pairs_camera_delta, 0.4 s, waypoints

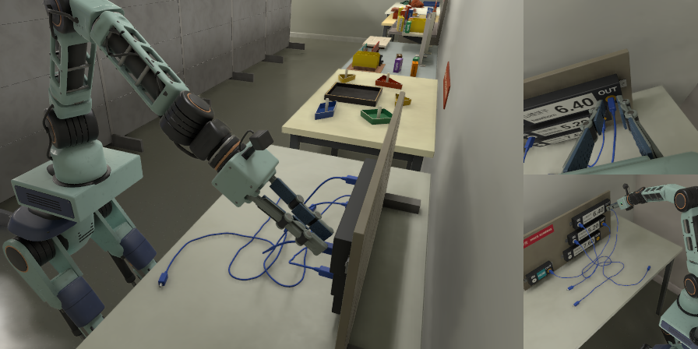R 88 98 642, 74 67 2, -38 44 -81, 28. Base. Camera 666, 2 -88 -48

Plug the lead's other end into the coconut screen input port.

position x=-70 y=-36 z=+19 rotation rx=-0.8 ry=+5.7 rz=+2.0 | base forward=+0 left=+0 turn_left=+0.0
